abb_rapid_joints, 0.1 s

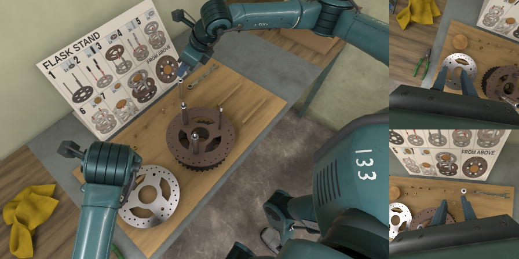R joints 77 29 -74 90 -119 78 40, 588 -88 202, 43 15 -89, 32 -95 -1, 32. L joints 56 59 -50 121 -118 96 56, 457 269 204, 35 3 -93, 9 -100 0, 32. Torso joints 425. Base. Camera 186 280 724, 38 -37 -85, -74 -67 -3
T_ROB_R: MoveAbsJ [76.7,28.8,-73.8,89.6,-119.0,78.1,40.2], vmax, fine, tool0;
T_ROB_R: g_MoveTo 32.5;
T_ROB_L: MoveAbsJ [55.9,58.5,-49.8,121.0,-118.0,96.3,56.0], vmax, fine, tool0;
T_ROB_L: g_MoveTo 31.6;
Set_torso [425.3];
Set_base [0.0,0.0,0.0];

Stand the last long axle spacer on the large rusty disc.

T_ROB_R: MoveAbsJ [73.6,27.7,-75.4,83.1,-122.6,73.1,39.3], vmax, fine, tool0;
Set_base [-0.1,0.2,0.0];
